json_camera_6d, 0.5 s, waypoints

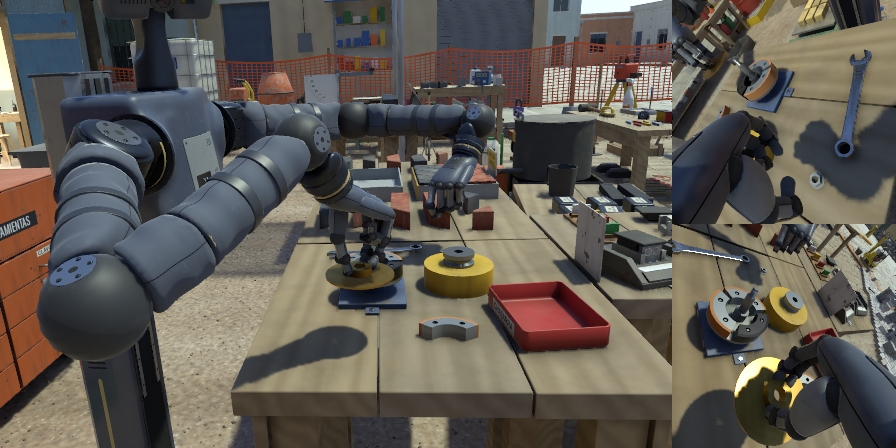R 34 58 803, 5 96 29, 75 -22 62, 27, tips 15 25 124, 24 66 125, 6 67 125, -10 43 56, -22 42 51. L 233 -13 1150, 5 96 29, 70 -24 68, 15, tips 17 -26 106, 17 -68 107, 6 -44 74, -10 -41 66, -21 -38 59. Base. Camera 415, -5 -96 -29
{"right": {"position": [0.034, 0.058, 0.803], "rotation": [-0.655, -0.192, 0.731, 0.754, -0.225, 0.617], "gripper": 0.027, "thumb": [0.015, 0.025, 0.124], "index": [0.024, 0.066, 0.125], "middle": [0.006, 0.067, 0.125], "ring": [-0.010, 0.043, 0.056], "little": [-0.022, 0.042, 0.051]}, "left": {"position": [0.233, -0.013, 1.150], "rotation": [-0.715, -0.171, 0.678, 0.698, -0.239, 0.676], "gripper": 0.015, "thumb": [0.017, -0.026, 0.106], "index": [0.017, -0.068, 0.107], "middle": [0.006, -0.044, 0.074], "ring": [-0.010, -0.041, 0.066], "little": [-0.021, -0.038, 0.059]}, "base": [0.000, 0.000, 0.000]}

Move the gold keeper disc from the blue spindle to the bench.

{"right": {"position": [0.035, 0.150, 0.813], "rotation": [-0.655, -0.191, 0.731, 0.754, -0.222, 0.618], "gripper": 0.012, "thumb": [0.018, 0.045, 0.118], "index": [0.023, 0.057, 0.122], "middle": [0.005, 0.057, 0.121], "ring": [-0.010, 0.044, 0.055], "little": [-0.021, 0.041, 0.052]}, "left": {"position": [0.233, -0.013, 1.151], "rotation": [-0.715, -0.171, 0.678, 0.698, -0.239, 0.675], "gripper": 0.015, "thumb": [0.017, -0.026, 0.107], "index": [0.017, -0.068, 0.107], "middle": [0.006, -0.043, 0.074], "ring": [-0.010, -0.041, 0.065], "little": [-0.021, -0.039, 0.059]}, "base": [0.000, 0.000, 0.000]}
